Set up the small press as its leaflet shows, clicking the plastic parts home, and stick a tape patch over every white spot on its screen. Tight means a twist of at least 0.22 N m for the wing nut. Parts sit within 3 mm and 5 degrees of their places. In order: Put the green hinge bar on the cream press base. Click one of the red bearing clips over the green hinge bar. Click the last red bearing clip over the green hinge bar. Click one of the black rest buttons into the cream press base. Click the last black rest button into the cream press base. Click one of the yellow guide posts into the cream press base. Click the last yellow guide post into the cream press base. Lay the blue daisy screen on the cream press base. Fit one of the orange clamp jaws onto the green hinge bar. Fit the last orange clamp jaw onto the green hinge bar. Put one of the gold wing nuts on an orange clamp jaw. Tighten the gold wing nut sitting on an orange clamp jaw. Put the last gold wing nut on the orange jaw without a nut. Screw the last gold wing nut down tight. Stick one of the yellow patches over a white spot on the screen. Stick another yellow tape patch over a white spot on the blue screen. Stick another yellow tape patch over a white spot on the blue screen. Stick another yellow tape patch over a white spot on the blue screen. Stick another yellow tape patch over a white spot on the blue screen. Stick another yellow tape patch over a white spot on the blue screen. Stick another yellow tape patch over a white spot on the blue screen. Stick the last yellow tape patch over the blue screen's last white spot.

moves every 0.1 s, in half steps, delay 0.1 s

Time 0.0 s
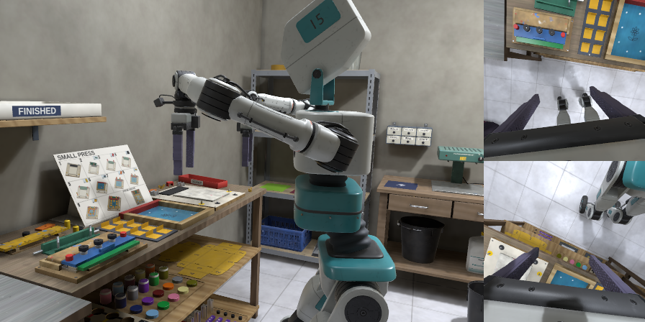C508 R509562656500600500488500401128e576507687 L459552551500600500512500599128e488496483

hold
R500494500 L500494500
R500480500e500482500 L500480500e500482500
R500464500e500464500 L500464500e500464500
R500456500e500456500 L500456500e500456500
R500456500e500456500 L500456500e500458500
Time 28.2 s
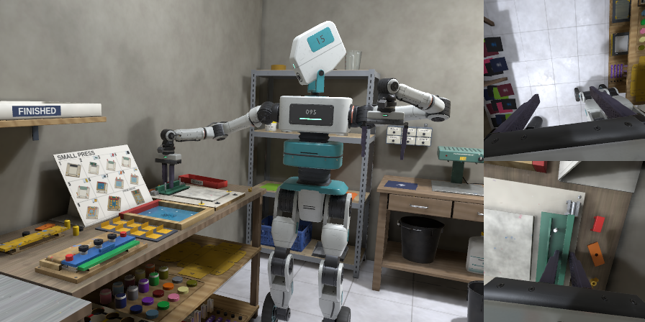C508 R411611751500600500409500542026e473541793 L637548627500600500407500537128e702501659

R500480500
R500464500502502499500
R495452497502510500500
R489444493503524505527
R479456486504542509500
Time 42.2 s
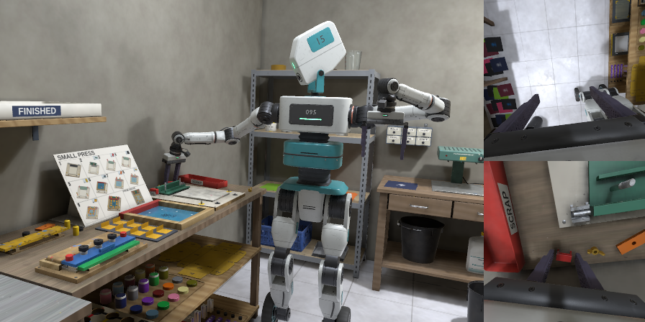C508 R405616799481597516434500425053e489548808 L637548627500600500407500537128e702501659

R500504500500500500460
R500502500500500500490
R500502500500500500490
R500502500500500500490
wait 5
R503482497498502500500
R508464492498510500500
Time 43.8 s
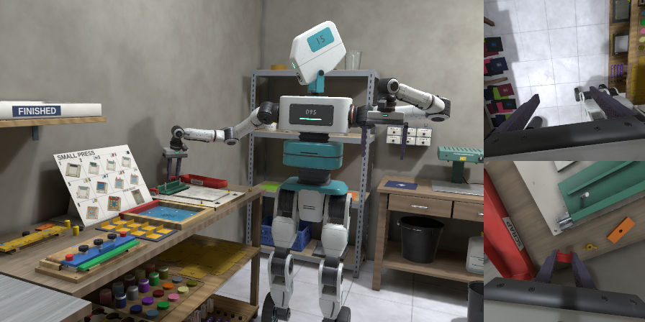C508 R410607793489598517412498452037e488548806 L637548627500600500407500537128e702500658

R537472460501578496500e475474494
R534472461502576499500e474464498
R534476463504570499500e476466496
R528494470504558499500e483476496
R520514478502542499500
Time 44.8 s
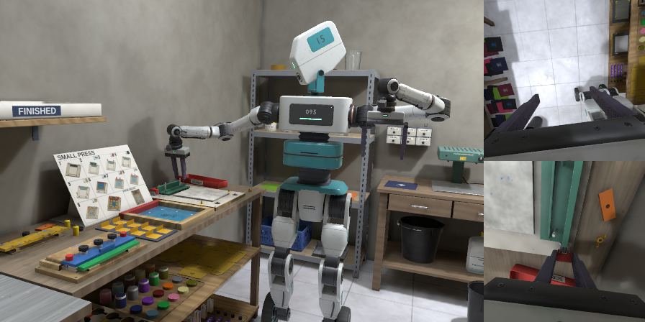C508 R423605779510597522409500541037e480542803 L637548627500600500407500537128e702501659

hold
hold
R499502498
R497504495502502499500
R499504496
R500506498
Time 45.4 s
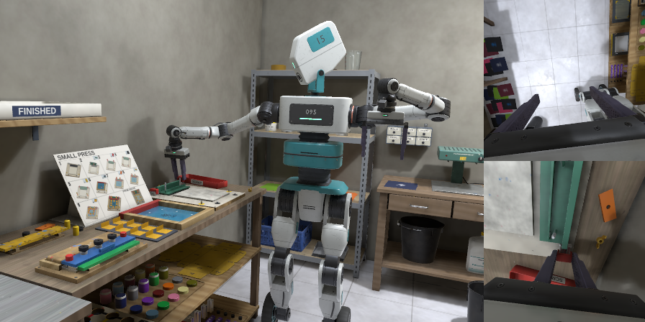C508 R422605778511597523409500542037e479541802 L637548627500600500407500537128e702501659

R500512500
R500516502
R500514500
R500510500
R499506498
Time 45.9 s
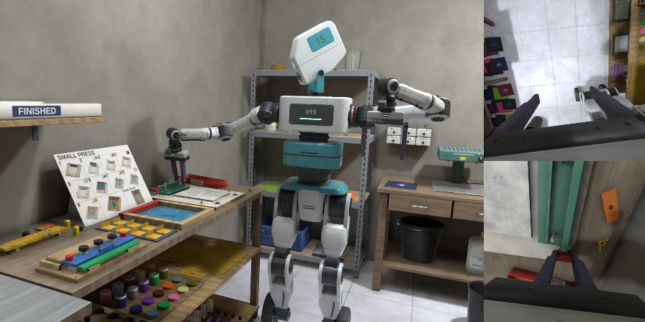C508 R422609778510597523409500542037e480542802 L637548627500600500407500537128e702501659

R497506495
R498508493
R497506495
R499502496
R499502496
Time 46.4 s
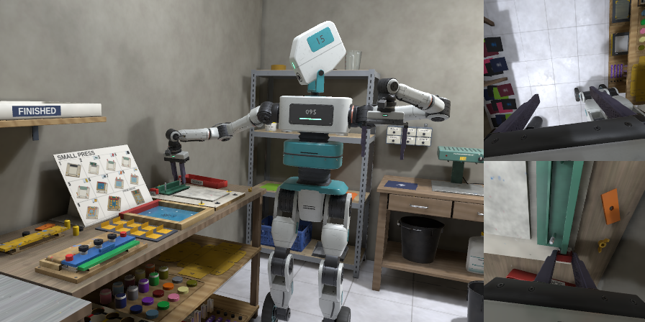C508 R422610778511597523409500542037e479542801 L637548627500600500407500537128e702501659

R500504498
R500504500
hold
hold
R500514500
R500522500
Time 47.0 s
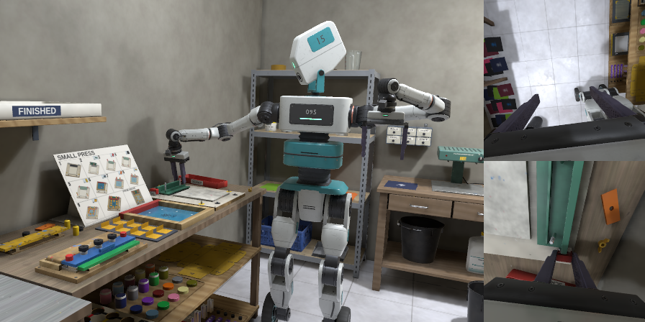C508 R422610778510597523409500542037e479542801 L637548627500600500407500537128e702500659

R500532500
R500542500
hold
R500536500
R500524500
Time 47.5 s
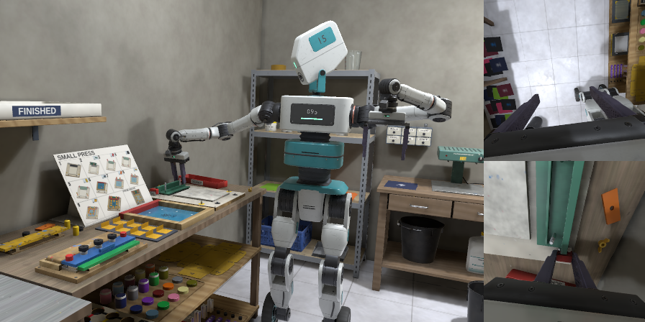C508 R422610778510597524409499542037e478542800 L638548627499600500407499537128e702500659

R500510500
R500502498
R500496498
hold
hold
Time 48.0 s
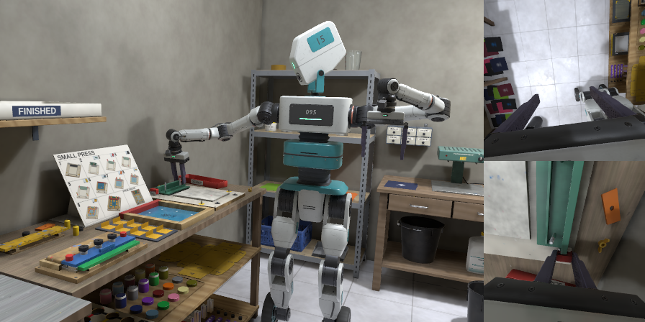C508 R422610778510597523409500542037e479542802 L637548627500600500407500537128e702501659

hold
R500498498498500500513
R500500500
hold
R498498500
R499494498
R500490498
R500480498
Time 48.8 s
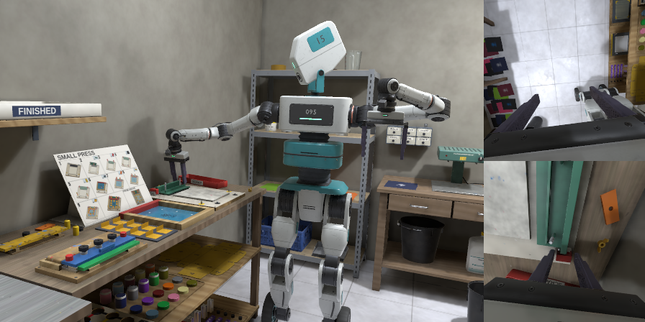C508 R422609778510597523409500542050e479542801 L637548627500600500407500537128e702501659

R499466496
R500448485
R500438473498498501492e487474501
R503452445493498502500e484474496
R506472419489498503500
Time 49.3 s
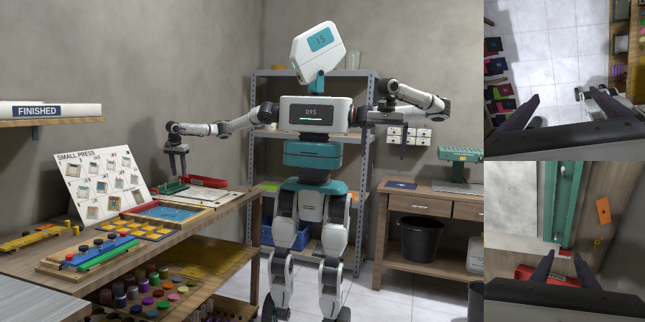C508 R422597773509597521409500541050e477537801 L637548627500600500407500537128e702501659

R506488401486496505500
R509498391486496505500
R510500387484496506500
R509502389484496506500
R508510395484496504500
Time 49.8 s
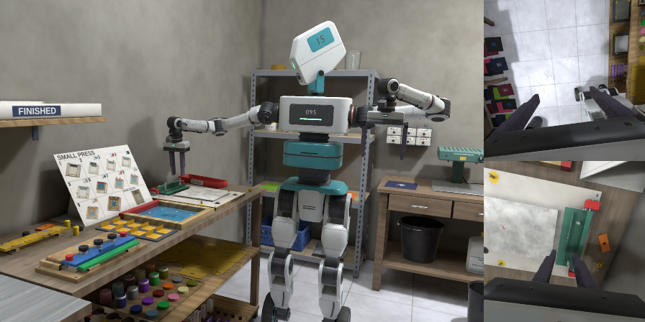C508 R424594744503600509407500538042e470534793 L637548627500600500407500537128e702501658

R507518407486496505500
R504538433489498503500
R503554462491500502500
R500550484
R499534496
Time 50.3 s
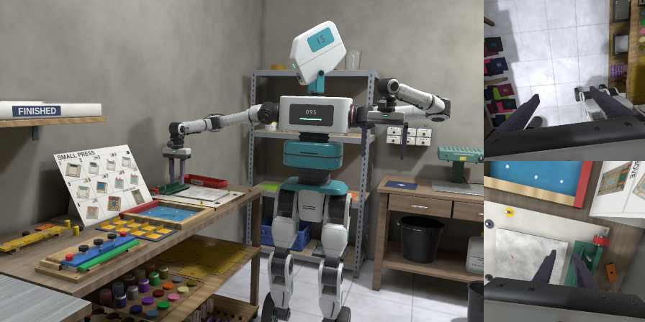C508 R426603725500600501407500536042e466529788 L637548627500600500407500537128e702501658

R500516500
R500506500
hold
hold
hold
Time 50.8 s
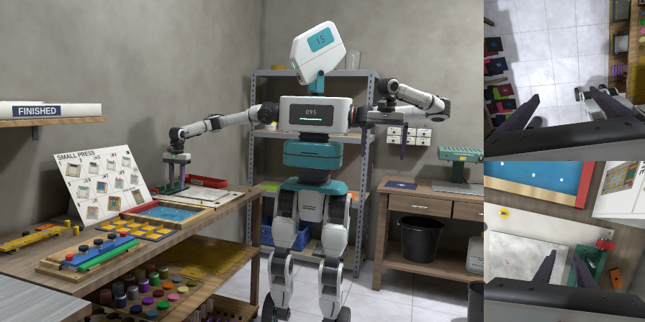C508 R426607725500600500407500536042e466530788 L637548627500600500407500537128e702501659

B504500499
B512500499
B521500499
B530500498
B537500497
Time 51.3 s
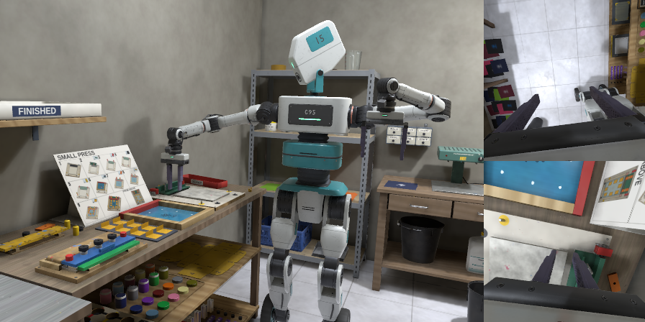C508 R423607718500600500407500536042e463530781 L634548619500600500407500537128e699501650

B544500496
B550500496
B555500496
B560500496
B564499495
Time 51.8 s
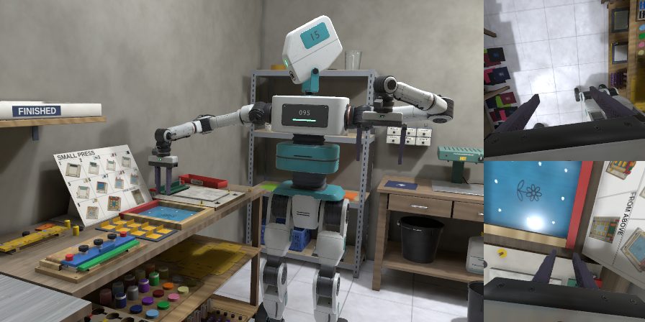C508 R411607694500600500407500538042e453530756 L621548591500600500408500538128e687501622

B566499495
B567500495
B568500494
B568500494
B566499495
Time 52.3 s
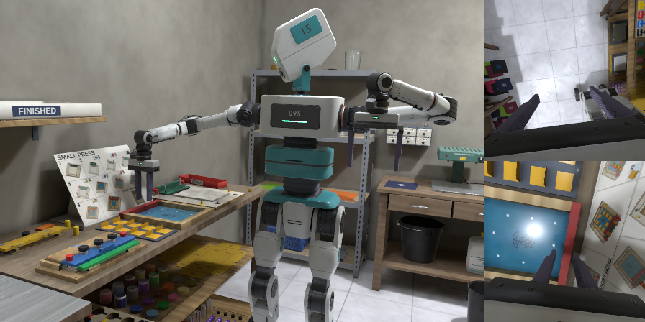C508 R396607663500600500408500540042e439530724 L603548555500600500409500540128e670501585

R500500500 B562499496
B558500496
B554500495
B549500496
B542500497
